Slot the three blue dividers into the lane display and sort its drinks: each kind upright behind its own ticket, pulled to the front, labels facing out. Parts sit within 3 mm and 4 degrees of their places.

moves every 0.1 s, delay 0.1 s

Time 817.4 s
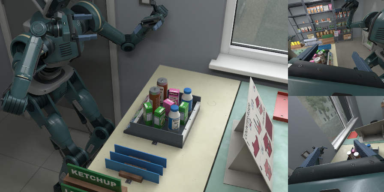C536 R444667596596507528524530408110e369716533 L495708670458507410417537542110e469761735

hold
R500498500 L500498500
R500492500e500492500 L500492500e500492500
R500485500e499485500 L500485500e499484500
R500479500e500479500 L500478500e500479500
R500475500e503475500 L500474500e503477500
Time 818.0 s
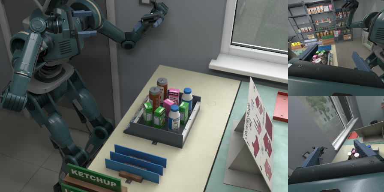C536 R444660596596507528524530408110e370710533 L495702670458507410417537542110e469755735

R500475500e504476500 L500475500e503477500
R500477500e501478500 L500478500e500479500
R500479500e500479500 L500479500e499479500
R500479500e500478500 L500479500e499479500
R500479500e500479500 L500480500e499480500
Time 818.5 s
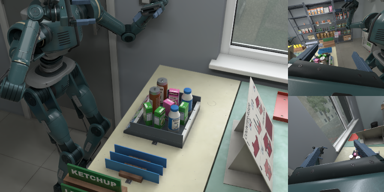C536 R444648596596508528524530408110e371698533 L495689670458507410417537542110e470742735

R500479500e499479500 L500480500e500480500
R500481500e499481500 L500481500e499481500
R500484500e498483500 L500483500e498482500
R500488500e496487500 L500488500e496485500
Re497492501
